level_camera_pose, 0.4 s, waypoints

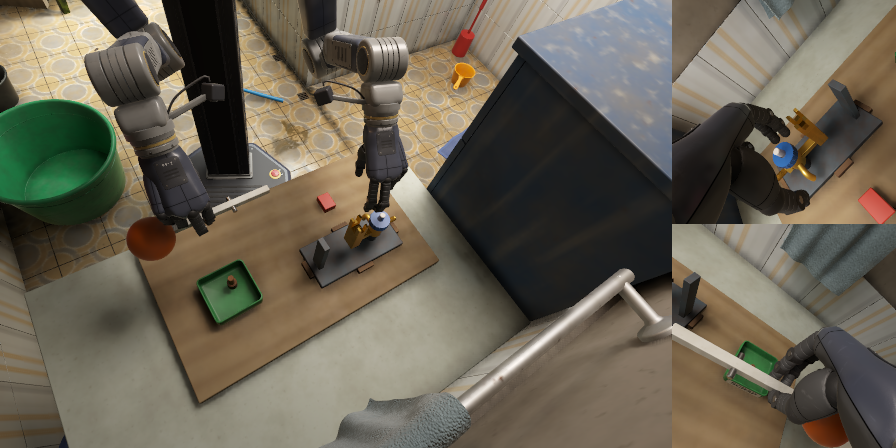R -144 575 291, 1 100 -1, 51 -2 -86, 7, tips 16 33 124, 25 54 126, 7 56 125, -10 43 56, -22 42 51. L 151 602 394, 0 100 -1, -27 1 96, 66, tips 16 -6 125, 24 -87 126, 6 -87 125, -10 -40 64, -21 -39 58. Base. Camera 783, 13 88 45, 99 -15 0
R464644323501600499551498414007t500500500i500500500m500500500r500500500l500500500 L538651349500600499473501596066t500500500i500500500m500500500r500500500l500500500 B500500500

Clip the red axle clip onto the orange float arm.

R483643323500600500553500415000t502518494i497491497m499493496l501499501 L525654358500600500461500592066t499500500m499499500r500500501l500500502
